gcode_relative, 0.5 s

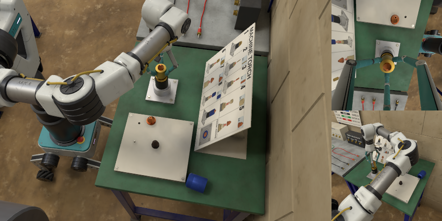R 545 35 986, 0 0 -100, -90 44 0, 35, tips 0 -23 199, 21 12 199, -21 13 199. Camera 670 -634 1912, -8 47 -88, 99 13 -2

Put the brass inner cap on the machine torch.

G91 G1 X-2.0 Y-0.6 Z-0.3 A-0.2 B-0.3 C-52.9 S20.7
M100 (thumb) 1.0 -13.5 4.2
M100 (index) 18.7 10.1 7.0
M100 (middle) -17.4 12.3 7.6
